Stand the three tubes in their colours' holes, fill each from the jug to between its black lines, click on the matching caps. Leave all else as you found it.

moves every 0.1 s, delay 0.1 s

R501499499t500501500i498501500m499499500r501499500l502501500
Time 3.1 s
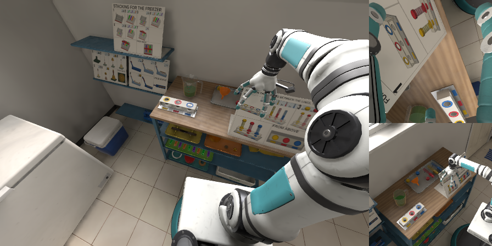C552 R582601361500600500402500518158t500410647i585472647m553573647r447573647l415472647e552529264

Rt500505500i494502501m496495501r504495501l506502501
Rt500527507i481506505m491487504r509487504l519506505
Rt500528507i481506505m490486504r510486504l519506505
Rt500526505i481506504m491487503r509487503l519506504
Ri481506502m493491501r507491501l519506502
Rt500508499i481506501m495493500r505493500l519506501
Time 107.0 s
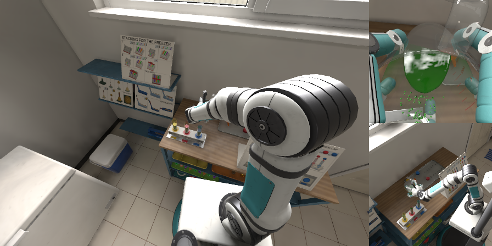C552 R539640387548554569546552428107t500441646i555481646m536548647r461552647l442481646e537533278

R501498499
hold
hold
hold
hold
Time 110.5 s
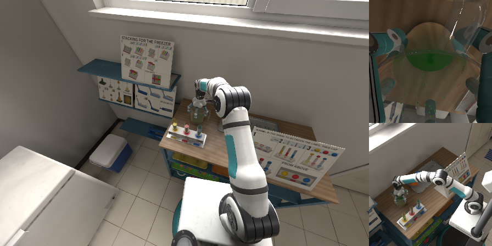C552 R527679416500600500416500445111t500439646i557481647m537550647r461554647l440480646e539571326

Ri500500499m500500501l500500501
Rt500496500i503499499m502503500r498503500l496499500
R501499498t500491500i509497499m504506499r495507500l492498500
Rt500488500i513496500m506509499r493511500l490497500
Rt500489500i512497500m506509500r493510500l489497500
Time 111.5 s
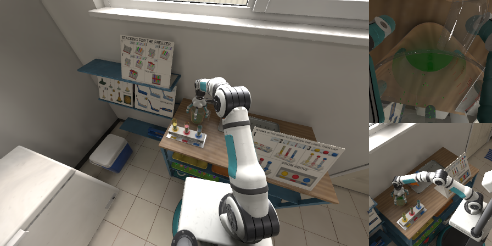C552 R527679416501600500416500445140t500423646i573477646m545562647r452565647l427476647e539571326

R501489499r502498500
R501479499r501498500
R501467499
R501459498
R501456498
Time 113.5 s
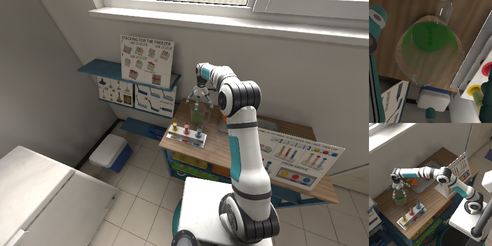C552 R527654416501600500416500445158t500411647i605466635m553572647r448572647l394466634e540562319

hold
R501498498t500502500m499499500r501499500
R506498497t500505500m497496500r503496500
R513497495t500508500m495493500r505493500
R526496491500501500500t500510500m494492500r506492500
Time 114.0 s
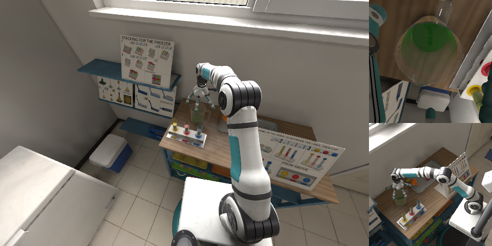C552 R528654416501600500416500445158t500413647i613463629m552571647r448571647l387464629e540561319

R538495487500502500500t500510500m494492500r506491500
R549495484501503501500t500508500m494491500r506491500
R557496481501503500500t500506500m494491500r506491500
R559500480501503500500t500505500m494491500r507491500
R556506481500503500500t500506500m494492500r507491500
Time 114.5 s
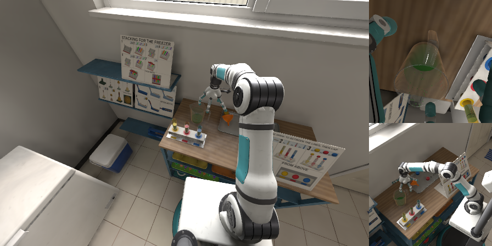C552 R553653408500600501414501449126t500427647i613463629m542557647r459557647l387464629e551552311

R555514482499503500500t500506500m493492500r507491500
R555521482499503500500t500507500m493491500r507490500
R555525482499503500500t500508500m493491500r507490500
R555526482499503500500t500509500m494491500r507490500
R554526482499503500500t500509500m493491500r507491500
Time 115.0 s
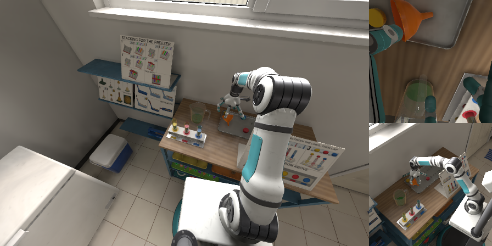C552 R580661399499600500412499453101t500436647i613463629m533546647r468544647l387464629e561552310

R553526482500503499500t500508500m493490500r507490500
R553526482500503499500t500508500m493490500r507490500
R552526482500503499500t500509500m493490500r507490500
R546523484501502499500t500511500m496495500r503496500
R538518487501502499500t500511500m496495500r503496500
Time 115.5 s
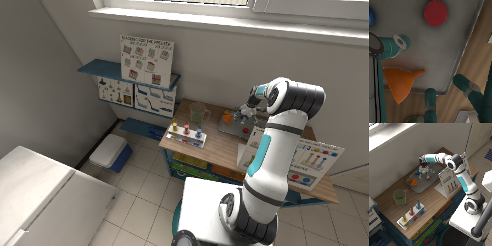C552 R609677389499600499409499458069t500449647i613463629m523532647r478530647l387464629e575558311

R526512491t500512500m497496500
R515507495501501500500t500511500
R506502497t500507497i499501501m495493497r505494497l501500501
R501500498t500501500i500501500m500499500r500499500l500499500
R500499499500500499500t500501500m500500499r500499500
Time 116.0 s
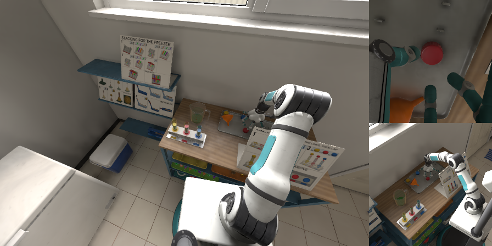C552 R621683385499600500408499460046t500467646i612463630m518524646r482525646l387464629e581562311

Ri501500499m502502501r498502501l500500499
hold
R499503499t500501500l499500499
R499508498
R499515498l498499498
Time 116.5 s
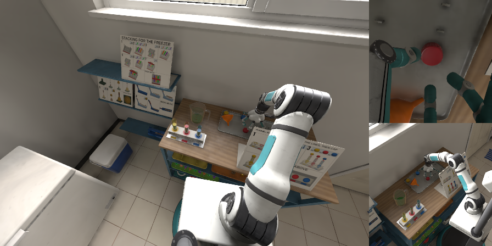C552 R621684385500600500408500460049t500467646i613464629m519526647r481526646l390464632e581562312

R499521498l496499496
R499522498
R499520498
R500515499500500499500
R500510499
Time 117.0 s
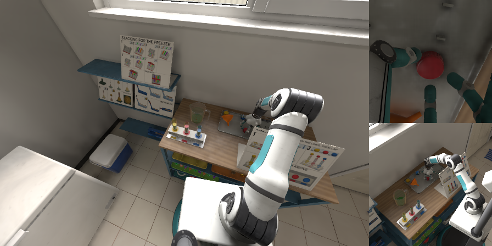C552 R621694384500600500408500460049t500467646i613464629m519526647r481526647l389464631e583567315

R499506499
hold
R500500499
hold
hold
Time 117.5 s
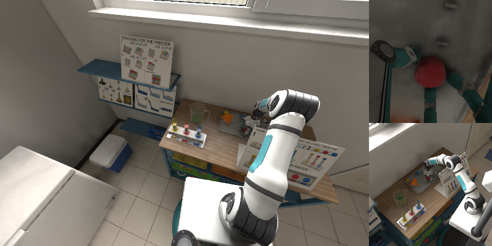C552 R621698384501600500408500460049t500467646i613464629m519526647r481526647l389464631e583569316

hold
hold
R499500499
hold
hold
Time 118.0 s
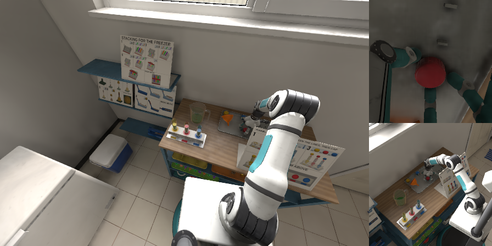C552 R621698384501600500408500460049t500467646i613464629m519526647r481526647l389464631e583569316

hold
Rt500503500m498498500r502498500l498499498
Rt500505500m497496500r503496500
Rm497496500
Rt500505500m497496500r503496500
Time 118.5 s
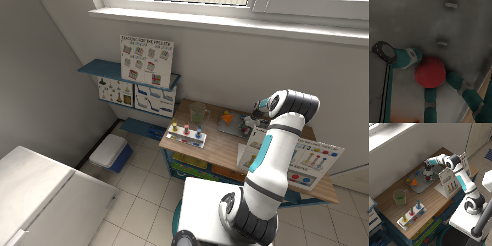C552 R621698384501600500408500460043t500471646i613464629m517524647r482524647l389464631e583569316

Rt500504500m497496500r503496500
Rt500502500m497496500r503496500
Rt500505498i499500501m497496498r503496498
Rt500518491i495501504m490487492r510487492l501501501
Rt500529482i494501505m485479485r515479485l504501503
